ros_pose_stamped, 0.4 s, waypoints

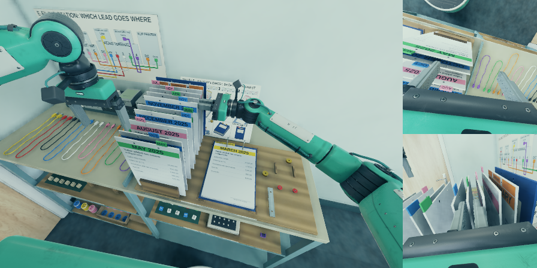R 657 118 318, 9 100 0, 100 -9 0, 14. L 435 324 379, 0 0 -100, 0 100 0, 110. Base. Camera 136 14 679, 70 11 -70, 16 -99 0
right_pose: {position: {x: 0.6567, y: 0.1177, z: 0.3178}, orientation: {x: -0.524, y: -0.476, z: -0.521, w: 0.477}}
right_gripper: {position: 0.0143}
left_pose: {position: {x: 0.4349, y: 0.3240, z: 0.3789}, orientation: {x: 0.000, y: -1.000, z: 0.001, w: 0.001}}
left_gripper: {position: 0.1100}
base: {forward: 0.0000, left: 0.0000, turn_left: 0.000}

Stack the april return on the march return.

right_pose: {position: {x: 0.6562, y: 0.1177, z: 0.3183}, orientation: {x: -0.524, y: -0.476, z: -0.521, w: 0.477}}
right_gripper: {position: 0.0003}
left_pose: {position: {x: 0.4350, y: 0.3243, z: 0.3788}, orientation: {x: 0.000, y: -1.000, z: 0.000, w: 0.001}}
base: {forward: 0.0001, left: -0.0001, turn_left: 0.000}
